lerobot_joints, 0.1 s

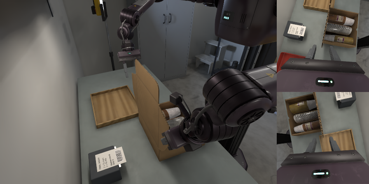R joints 100 36 -117 80 -48 27 -123, 590 -131 265, 5 44 -90, 99 -11 0, 45. L joints 71 47 -72 55 -78 21 -168, 591 287 241, 6 -56 -82, -99 -11 0, 45. Torso joints 900. Base. Camera 775 568 647, -24 -79 -56, -94 33 -6
{"right_j1.pos": 99.6, "right_j2.pos": 36.4, "right_j3.pos": -117.0, "right_j4.pos": 79.6, "right_j5.pos": -47.9, "right_j6.pos": 26.8, "right_j7.pos": -122.8, "right_grip.pos": 41, "left_j1.pos": 71.2, "left_j2.pos": 47.0, "left_j3.pos": -72.4, "left_j4.pos": 54.6, "left_j5.pos": -78.1, "left_j6.pos": 21.3, "left_j7.pos": -168.3, "left_grip.pos": 41, "t1.pos": 900.3, "forward.pos": 0.0, "left.pos": 0.0, "turn_left.pos": 0.0}

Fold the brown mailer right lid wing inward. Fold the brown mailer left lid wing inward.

{"right_j1.pos": 97.8, "right_j2.pos": 34.4, "right_j3.pos": -116.1, "right_j4.pos": 79.8, "right_j5.pos": -46.7, "right_j6.pos": 24.4, "right_j7.pos": -120.0, "right_grip.pos": 41, "left_j1.pos": 69.9, "left_j2.pos": 48.0, "left_j3.pos": -74.1, "left_j4.pos": 60.6, "left_j5.pos": -73.2, "left_j6.pos": 20.4, "left_j7.pos": -162.2, "left_grip.pos": 41, "t1.pos": 901.4, "forward.pos": -0.2, "left.pos": -0.2, "turn_left.pos": 0.0}
